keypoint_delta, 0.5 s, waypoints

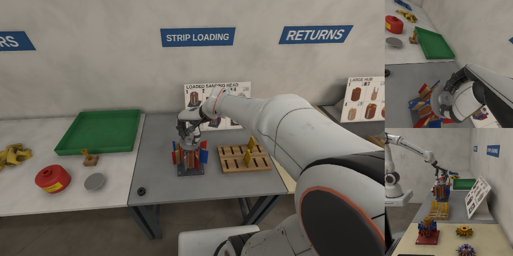R -14 543 500, 1 100 1, -66 0 75, 39, tips 22 33 177, 34 93 178, 8 94 178, -15 61 79, -31 59 72. Base. Camera 756, 0 69 72, 100 0 0

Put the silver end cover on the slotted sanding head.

R500509500490501512510501490t500512498i499495499m500492497r500500500l501500501
